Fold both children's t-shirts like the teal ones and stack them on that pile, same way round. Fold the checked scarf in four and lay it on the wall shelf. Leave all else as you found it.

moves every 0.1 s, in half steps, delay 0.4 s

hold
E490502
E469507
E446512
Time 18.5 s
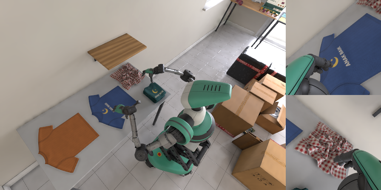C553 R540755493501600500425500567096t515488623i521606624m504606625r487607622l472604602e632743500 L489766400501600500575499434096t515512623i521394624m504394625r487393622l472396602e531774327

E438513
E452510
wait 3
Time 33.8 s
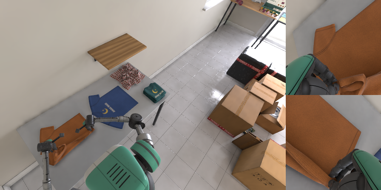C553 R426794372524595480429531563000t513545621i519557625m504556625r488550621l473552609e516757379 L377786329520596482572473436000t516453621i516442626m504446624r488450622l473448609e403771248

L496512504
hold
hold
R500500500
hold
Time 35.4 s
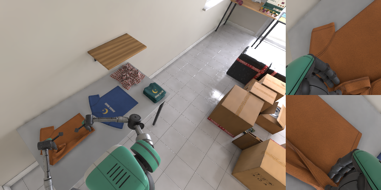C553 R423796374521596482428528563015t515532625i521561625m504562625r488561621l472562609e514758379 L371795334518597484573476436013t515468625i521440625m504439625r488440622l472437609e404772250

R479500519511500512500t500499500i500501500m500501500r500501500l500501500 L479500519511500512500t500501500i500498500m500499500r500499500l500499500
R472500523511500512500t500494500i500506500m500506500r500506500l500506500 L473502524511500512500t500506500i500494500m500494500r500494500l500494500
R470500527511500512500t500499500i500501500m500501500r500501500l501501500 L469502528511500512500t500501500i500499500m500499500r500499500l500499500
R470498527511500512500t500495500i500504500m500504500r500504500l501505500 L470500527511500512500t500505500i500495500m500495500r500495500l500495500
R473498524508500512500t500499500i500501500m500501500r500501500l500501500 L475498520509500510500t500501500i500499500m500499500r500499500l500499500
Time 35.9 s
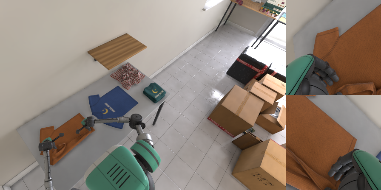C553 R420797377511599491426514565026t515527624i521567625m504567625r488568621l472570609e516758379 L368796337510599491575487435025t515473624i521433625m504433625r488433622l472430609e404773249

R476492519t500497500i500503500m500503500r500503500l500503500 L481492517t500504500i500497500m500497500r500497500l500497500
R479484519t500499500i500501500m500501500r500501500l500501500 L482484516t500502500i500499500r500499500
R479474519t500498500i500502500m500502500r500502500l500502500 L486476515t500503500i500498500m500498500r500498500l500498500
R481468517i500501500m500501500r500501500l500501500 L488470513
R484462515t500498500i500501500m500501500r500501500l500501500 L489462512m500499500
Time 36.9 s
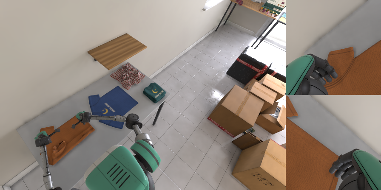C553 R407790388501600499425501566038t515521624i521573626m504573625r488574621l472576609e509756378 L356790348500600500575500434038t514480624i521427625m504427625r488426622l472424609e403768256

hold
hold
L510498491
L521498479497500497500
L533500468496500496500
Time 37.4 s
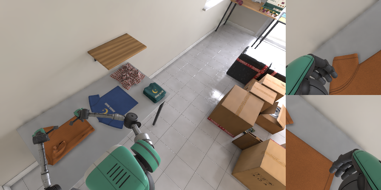C553 R405783390501600499425501566039t515520624i521574626m504574625r487574621l473576609e507753378 L355783349500600500575500434039t515480624i521426625m504426625r488426622l472424609e402764258

L542502463495500494500
L543504461493500493500
L543504461493500493500
L543504461493500493500
L542506463493500493500
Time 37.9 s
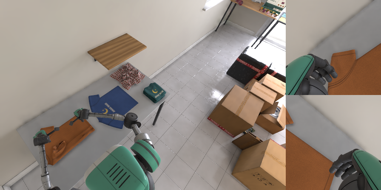C553 R405783390501600499425501566039t515520624i521574626m504574625r487574621l473576609e507753378 L360783345502600499575498434039t515480624i521426625m504426625r488426622l472424609e402767254

L540508464492500491500
L542512465491500490500
L542522465489500488500
L537534467489500488500
L522540480491500490500
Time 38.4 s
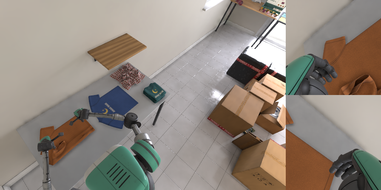C553 R405783390501600499425501566039t515520624i521574626m504574625r487574621l473576609e507753378 L371784334507599493575490435039t515480624i521426625m504426625r488426622l472424609e403772247

L504540496493500493500
L484532515496500496500
L467520529
L458508537
L458502537
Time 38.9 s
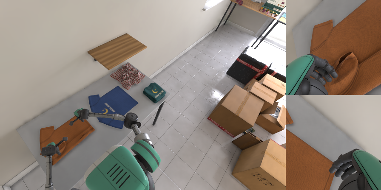C553 R405783390501600499425501566039t515520624i521574626m504574625r487574621l473576609e507753378 L381793325518597484573476436039t515480624i521426625m504426625r488426622l472424609e405777242

L464500532
L473500524
L487498512
L496498504
hold
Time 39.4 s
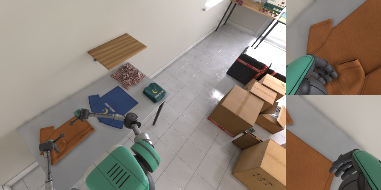C553 R405783390501600499425501566039t515520624i521574626m504574625r487574621l473576609e507753378 L372797334519597483573474437039t515480624i521426625m504426625r488426622l472424609e404772251

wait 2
L501500499
L501502499
L501504499
hold
L501502499
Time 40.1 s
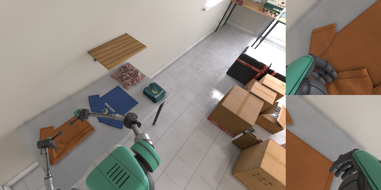C553 R405783390501600499425501566039t515520624i521574626m504574625r487574621l473576609e507753378 L369797336519597483573475437039t515480624i521426625m504426625r488426622l472424609e404771253

L501502499
hold
hold
L500484500503500503500
L499468501505502506500i500501500
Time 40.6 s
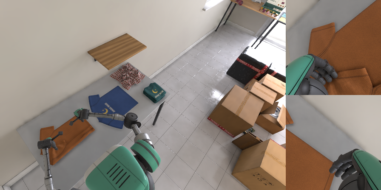C553 R405783390501600499425501566039t515520624i521574626m504574625r487574621l473576609e507753378 L370798336519597483573475437039t515480624i521426625m504426625r488426622l472424609e404772252

L497460505509502510500
L494462514512502511500t500498500i500502500m500502500r500502500l501502500
L484470525511500512500t501496500i500502500m500501500r500506500l501506500
L474478534511500512500t500498500i500502500m500502500r500502500l500502500
L465486542511500512500t501497500i500502500r500502500l500501500
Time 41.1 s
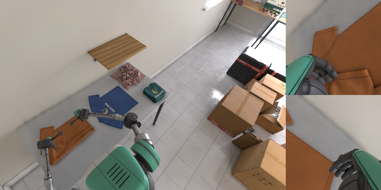C553 R405783390501600499425501566039t515520624i521574626m504574625r487574621l473576609e507753378 L369794336516598486573479435039t515480624i521427625m504426625r488426622l472424609e404771252

L458490549511500512500t501490498i500506499m500504499r500501500l500501500
L461494546509500510500t500499500i500501500m500501500l500501500
L470498535507500507500t500492498i500505499m500503499
L485500519504500504500t499503501i500499500m500501500
Lt500497500i500502500
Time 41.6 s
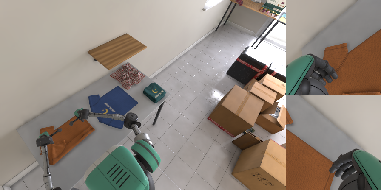C553 R405783390501600499425501566039t515520624i521574626m504574625r487574621l473576609e507753378 L362787345505600496575494434033t515477624i521429625m504429625r488429622l472427609e403769255

L500498500t500504502i500498501
Lt500503501
hold
B505500500
B512500500
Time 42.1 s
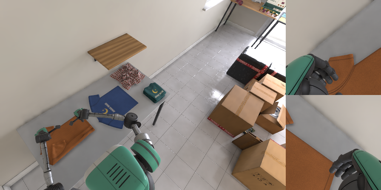C553 R405783390501600499425501566039t515520624i521574626m504574625r487574621l473576609e507753378 L356787352500600500575500434026t515473624i521432625m504431625r488431622l472429609e404766260

B520500500
B525500500
B527500500
B525500500
B519500500
B511500500
